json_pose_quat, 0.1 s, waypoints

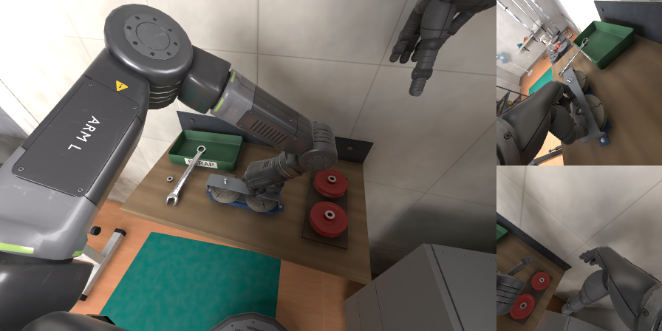R 473 -160 1263, 0 0 -100, 100 0 0, 96, tips 15 -12 123, 21 106 124, 4 106 125, -13 107 122, -28 104 102. L 422 54 942, -1 0 -100, -5 -100 0, 11, tips 17 -28 107, 18 -64 108, 7 -45 62, -10 -43 56, -22 -42 51. Base. Head 14 46. Camera 82 -4 1414, 66 18 -73, 24 -97 -2
{"right": {"position": [0.473, -0.160, 1.263], "rotation": [0.000, 0.707, 0.707, 0.001], "gripper": 0.096, "thumb": [0.015, -0.012, 0.123], "index": [0.021, 0.106, 0.124], "middle": [0.004, 0.106, 0.125], "ring": [-0.013, 0.107, 0.122], "little": [-0.028, 0.104, 0.102]}, "left": {"position": [0.422, 0.054, 0.942], "rotation": [0.001, 1.000, -0.024, -0.004], "gripper": 0.011, "thumb": [0.017, -0.028, 0.107], "index": [0.018, -0.064, 0.108], "middle": [0.007, -0.045, 0.062], "ring": [-0.010, -0.043, 0.056], "little": [-0.022, -0.042, 0.051]}, "base": [0.000, 0.000, 0.000], "head": [0.245, 0.802]}

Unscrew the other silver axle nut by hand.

{"right": {"position": [0.472, -0.159, 1.264], "rotation": [-0.001, 0.707, 0.707, -0.001]}, "left": {"position": [0.422, 0.056, 0.943], "rotation": [0.004, 0.959, -0.282, -0.004], "gripper": 0.014, "thumb": [0.017, -0.025, 0.107], "index": [0.017, -0.068, 0.108], "middle": [0.007, -0.043, 0.069], "ring": [-0.010, -0.042, 0.060], "little": [-0.022, -0.041, 0.054]}, "base": [0.000, 0.000, 0.001]}
